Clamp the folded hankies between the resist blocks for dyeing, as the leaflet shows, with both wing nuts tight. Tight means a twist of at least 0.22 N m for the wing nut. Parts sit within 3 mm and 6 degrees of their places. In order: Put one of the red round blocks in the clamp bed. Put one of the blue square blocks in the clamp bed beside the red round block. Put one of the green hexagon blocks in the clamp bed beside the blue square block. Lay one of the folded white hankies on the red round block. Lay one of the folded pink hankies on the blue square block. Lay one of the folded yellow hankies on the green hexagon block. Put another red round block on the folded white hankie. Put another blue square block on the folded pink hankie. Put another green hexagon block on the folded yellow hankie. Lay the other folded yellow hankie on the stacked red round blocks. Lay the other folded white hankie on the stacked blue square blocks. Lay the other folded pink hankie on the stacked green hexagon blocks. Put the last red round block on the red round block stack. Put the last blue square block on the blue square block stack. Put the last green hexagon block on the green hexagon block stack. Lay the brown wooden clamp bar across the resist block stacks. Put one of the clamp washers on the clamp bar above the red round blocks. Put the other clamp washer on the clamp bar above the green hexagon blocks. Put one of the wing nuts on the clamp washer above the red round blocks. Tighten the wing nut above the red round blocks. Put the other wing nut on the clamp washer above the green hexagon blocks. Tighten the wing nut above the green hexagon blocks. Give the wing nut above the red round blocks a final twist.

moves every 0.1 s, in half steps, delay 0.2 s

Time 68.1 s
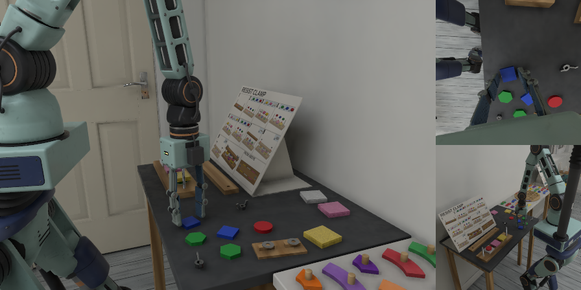C515 R481590428499600500579501561051e461435416

R500502500
hold
R500500500500500500480
hold
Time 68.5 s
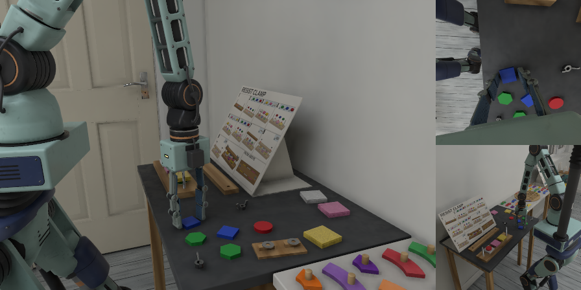C515 R481591428499600500579500561051e462435417

hold
hold
hold
hold
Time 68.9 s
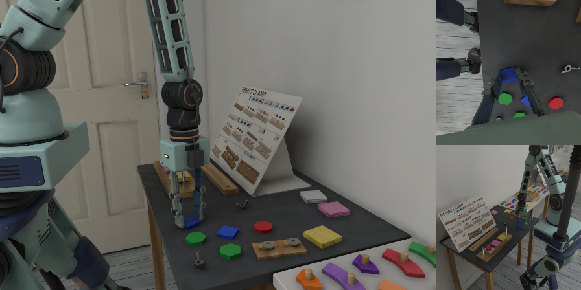C515 R481591428499600500579500561038e462435417

R500494500500500500493
R500482500500500500504
R498468507
R494456519500502500500
R489448543500506500500
R486446568501508502500
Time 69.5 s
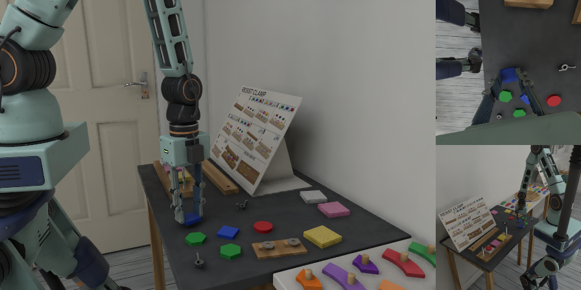C515 R481587429500600500579500561038e459433415

R483444585501510502500
R481442592500512500500
R479444596500512500500
R480450597501510502500
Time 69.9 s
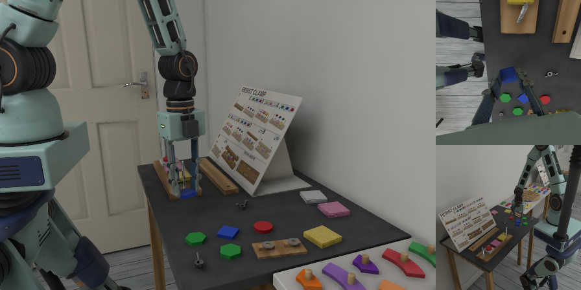C515 R478575442500600500583500556038e448425419

R480458600503510500500
R476472602503512500500
R473484605501512502500
R473494605501510502500
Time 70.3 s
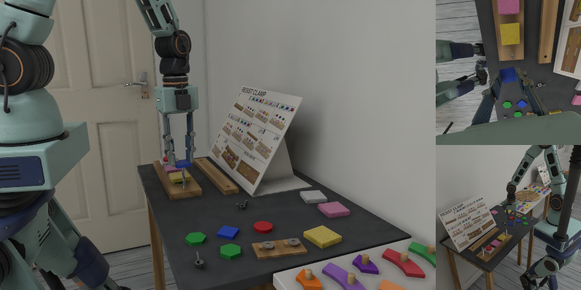C515 R473564463500600500587500549038e439421426

R472506606503512500500
R472522603502512499500e514524569
R475538591502510499500
R479554576502508499500
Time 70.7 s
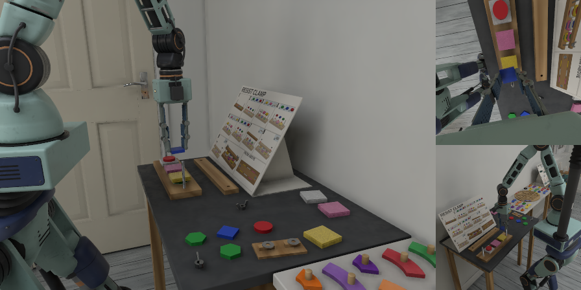C515 R467562486500600500591500541038e441424437

R485554551503508500500
R493542528503506500500
R497524510
hold
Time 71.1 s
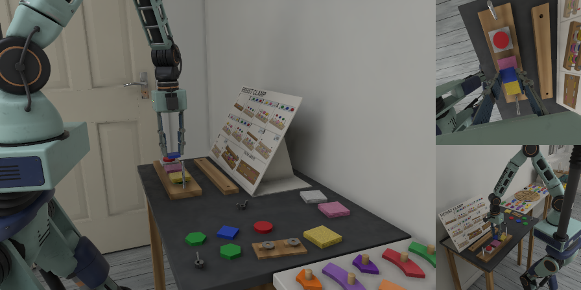C515 R462573502500600499594500535038e445432453

hold
hold
R503508500
R503518500
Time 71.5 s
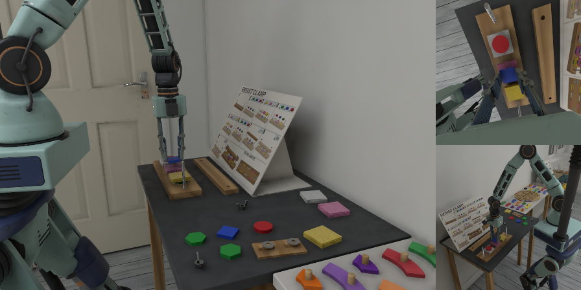C515 R462576503500600500594500533038e446433455

R501524502
R500522500
R500514500
R500506500499500498515
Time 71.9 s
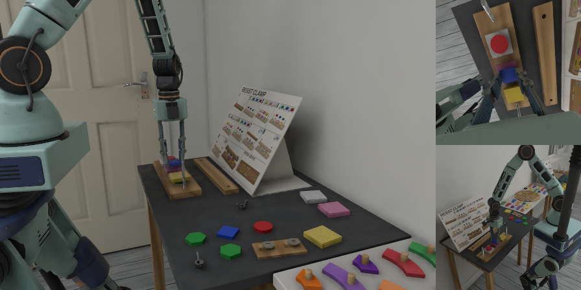C515 R462579503500600500594500533038e448435457

R500502500499500498509
hold
hold
R500498500
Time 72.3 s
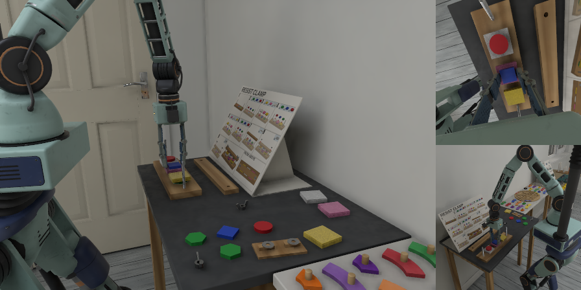C515 R462581503500600500594500533049e448436458

R500488500
R500476497500500500507
R506470481
R511472462500496500500
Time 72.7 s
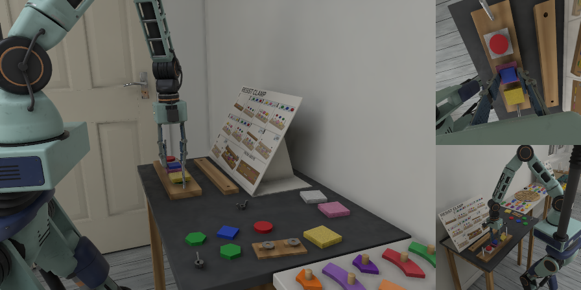C515 R462580503500600500594500533047e448436458

R521474434501494502500
R530478413500492500500
R534480398500490500500
R534482395498490501500
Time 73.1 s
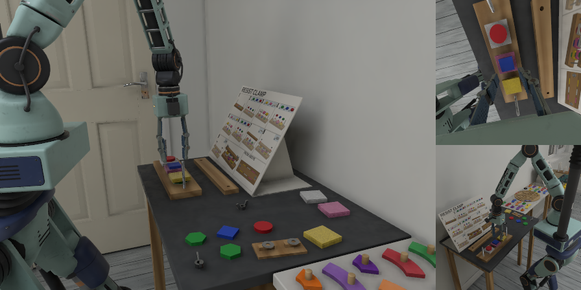C515 R465574495500600500593499536054e446431449

R536484394498490501500
R534486395498490501500
R530488393498490501500
R527490393498490501500
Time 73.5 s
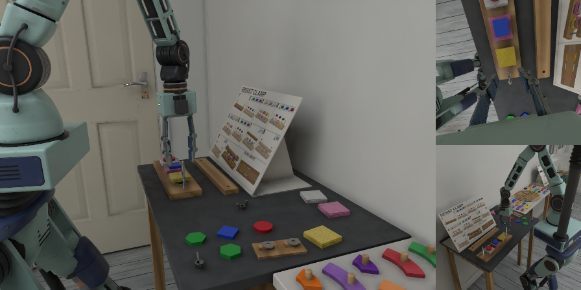C515 R472570473500600501590499543054e445425433

R525490389498490501500
R525492389497490500500
R523498391497490500500
R522504392498488501500
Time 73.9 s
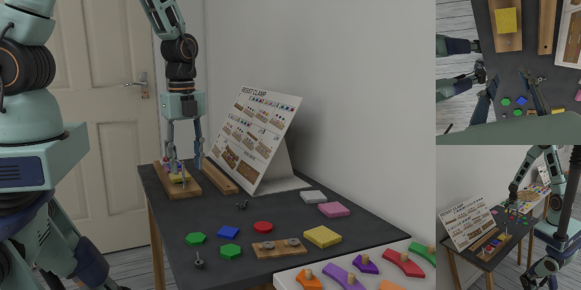C515 R479567450500600501587500549054e443422419

R522518392498488501500
R519534398499490498500
R514552415499492498500
R507560435497492500500
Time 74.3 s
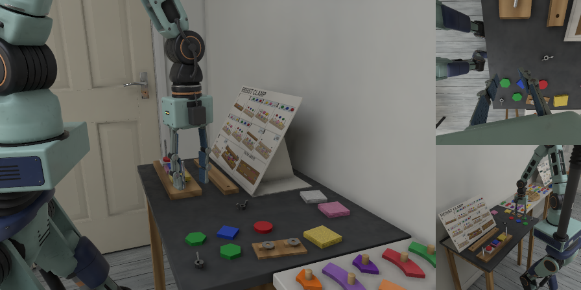C515 R484568426499600501582500557054e442423407

R503550460497494500500
R501534482499496498500
R501516494
hold
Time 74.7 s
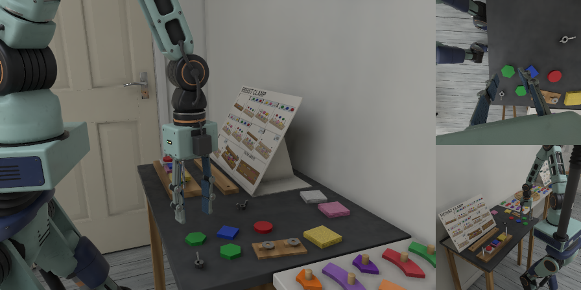C515 R486580411499600501579500561054e451430399

hold
hold
R500510500500498500500
R500520500
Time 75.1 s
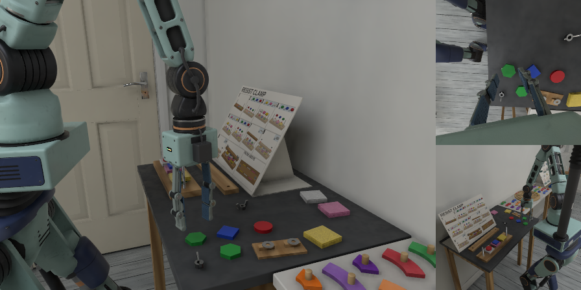C515 R486582411500600501579500562054e453431399

R503532500500498500500
R503536500
R500530500498498501500
R500518500
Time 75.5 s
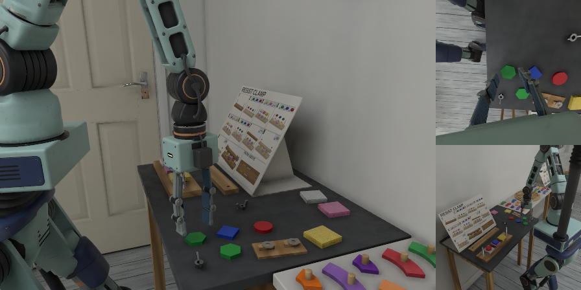C515 R486586411500600501578500563054e457434400

R500508500
hold
hold
R500500500
